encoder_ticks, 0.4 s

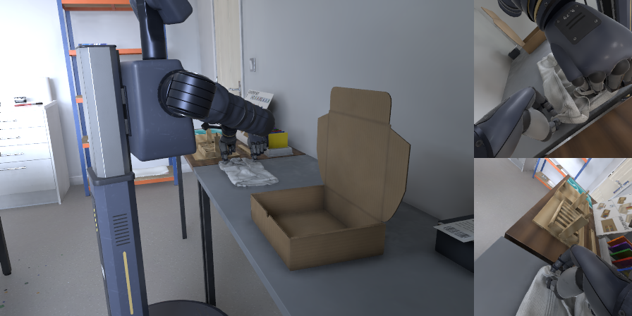R joints 68 -21 -91 63 62 -55 13, 407 304 15, -2 -8 -100, 28 96 -8, 0, tips 15 37 122, 16 58 124, 7 44 66, -9 41 59, -21 40 53. L joints 78 48 -100 66 132 -73 -101, 536 271 13, -1 -5 -100, 28 96 -5, 0, tips 16 -38 122, 16 -57 123, 7 -44 65, -10 -40 58, -21 -40 53. Torso joints 637. Base. Camera -265 -1088 433, 45 86 -25, 88 -47 -4
2821,1813,1008,2765,2748,1424,2200,0,15,37,122,16,58,124,7,44,66,-9,41,59,-21,40,53,2940,2591,915,2804,3554,1220,903,0,16,-38,122,16,-57,123,7,-44,65,-10,-40,58,-21,-40,53,637,0,0,2048

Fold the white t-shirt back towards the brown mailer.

2818,1812,1006,2757,2750,1426,2195,13,15,28,125,15,67,126,6,44,73,-10,40,65,-21,40,58,2935,2586,915,2793,3554,1217,897,14,15,-26,124,15,-68,126,7,-42,71,-10,-41,63,-21,-39,58,636,0,0,2048
